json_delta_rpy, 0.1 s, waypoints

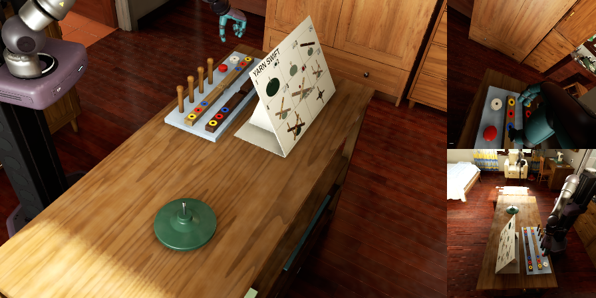R 545 483 161, -1 -1 -100, 57 82 -1, 54, tips 15 12 124, 24 81 125, 6 82 125, -10 40 66, -22 39 60. Camera 929 -912 979, -20 69 -69, 96 29 2

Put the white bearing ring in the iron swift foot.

{"arm": {"position": {"x": 5.2, "y": 51.3, "z": -39.3}, "rotation": {"roll": 0.5, "pitch": -0.3, "yaw": 7.0}, "grip": 0.57, "thumb": {"thumb_x": 0.2, "thumb_y": -0.4, "thumb_z": 0.0}, "index": {"index_x": 0.2, "index_y": 0.1, "index_z": 0.0}, "middle": {"middle_x": 0.3, "middle_y": 0.0, "middle_z": -0.1}, "ring": {"ring_x": -0.1, "ring_y": 0.2, "ring_z": -0.9}, "little": {"little_x": 0.7, "little_y": 0.2, "little_z": 0.1}}}
